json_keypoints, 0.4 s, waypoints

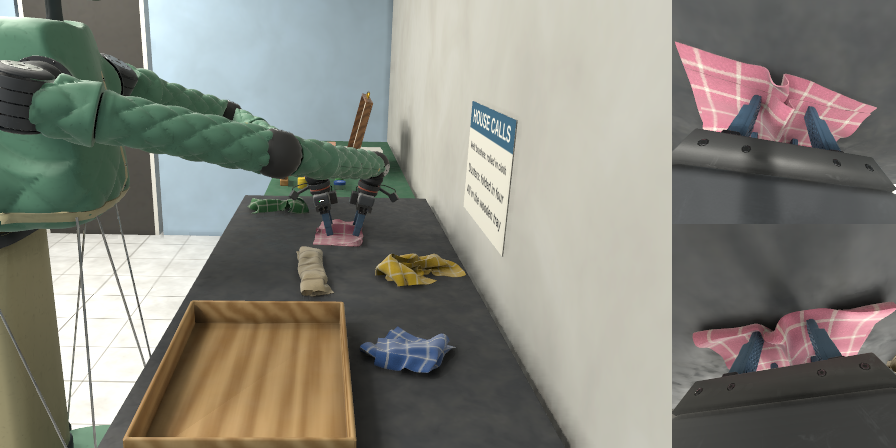R 786 345 866, -24 0 -97, 1 -100 0, 61. L 702 344 866, 24 0 -97, 0 100 0, 62. Base. Camera 720 -1458 1431, 0 96 -29, 100 1 2
{"right": {"points": [815.2, 345.3, 982.2, 785.5, 385.8, 865.9, 786.0, 304.5, 865.9]}, "left": {"points": [673.3, 343.8, 982.7, 702.3, 385.1, 866.4, 702.4, 303.6, 866.1]}, "base": [0.0, 0.0, 0.000]}

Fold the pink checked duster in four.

{"right": {"points": [811.6, 345.1, 979.2, 781.9, 377.9, 862.8, 782.4, 311.4, 862.9]}, "left": {"points": [669.4, 344.4, 980.5, 698.3, 378.1, 864.1, 698.4, 311.3, 864.0]}}
